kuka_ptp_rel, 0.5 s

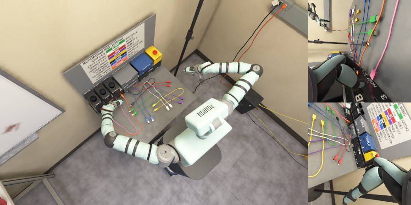R joints 113 105 -118 131 79 -42 31, 432 -331 200, 15 -21 -97, 82 57 0, 61, tips 13 -11 103, 13 89 104, 5 37 63. L joints 84 57 -108 70 -13 35 29, 613 231 53, 57 -9 -82, 16 99 0, 13, tips 13 -22 105, 13 -57 105, 5 -37 62. Torso joints 265. Base. Camera 108 336 1304, 24 -25 -94, -61 -79 6

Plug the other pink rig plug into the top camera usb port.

R: GRIP(60.5)
L: PTP_REL {A1 -0.05, A2 -1.40, A3 -0.10, A4 -2.18, A5 -0.42, A6 1.65, A7 -0.31}
L: GRIP(13.1)
